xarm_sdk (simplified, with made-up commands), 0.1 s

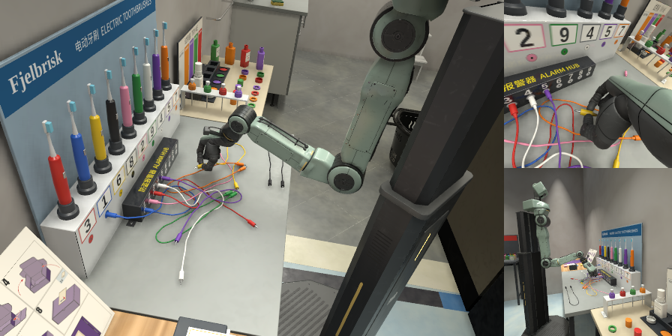R 493 215 64, -6 33 -94, 94 -29 -16, 0, tips 22 46 128, 25 71 130, 8 54 76, -14 52 67. Base. Camera -314 815 844, 55 -58 -60, -66 -75 11
arm.set_servo_cartesian([492.7, 215.3, 63.9, -170.1, -17.2, 69.7])
arm.set_gripper_position(0)
arm.move_thumb(22.4, 45.7, 128.1)
arm.move_index(24.9, 71.4, 129.8)
arm.move_middle(8.0, 53.6, 76.2)
arm.move_ring(-13.5, 52.1, 67.1)
base.move(0.0, 0.0, 0.0)

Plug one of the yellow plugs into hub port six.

arm.set_servo_cartesian([508.1, 229.9, 55.6, -167.4, -16.6, 55.7])
arm.move_thumb(23.6, 54.6, 123.9)
arm.move_index(26.1, 62.6, 125.7)
arm.move_middle(8.1, 53.1, 76.5)
arm.move_ring(-13.5, 52.2, 67.1)
base.move(-0.1, 0.0, 0.0)
